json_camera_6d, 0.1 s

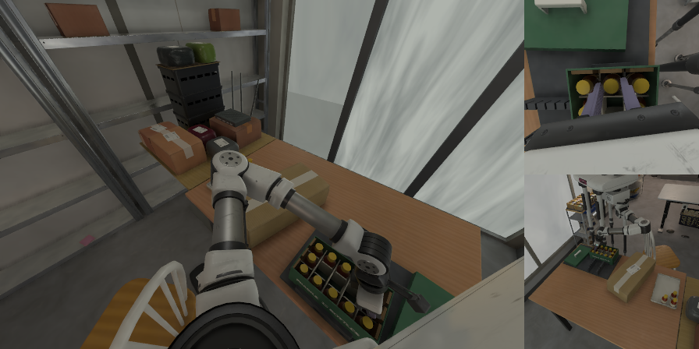R 295 348 467, 31 83 46, -54 55 -63, 32. Base. Head -21 41. Camera 669, 0 -75 -66
{"arm": {"position": [0.295, 0.348, 0.467], "rotation": [0.783, 0.057, -0.619, -0.541, 0.552, -0.634], "gripper": 0.032}, "base": [0.000, 0.000, 0.000], "head": [-0.359, 0.722]}

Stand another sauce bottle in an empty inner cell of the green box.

{"arm": {"position": [0.282, 0.315, 0.457], "rotation": [0.801, 0.039, -0.598, -0.512, 0.564, -0.648], "gripper": 0.036}, "base": [0.000, 0.000, 0.000], "head": [-0.356, 0.722]}
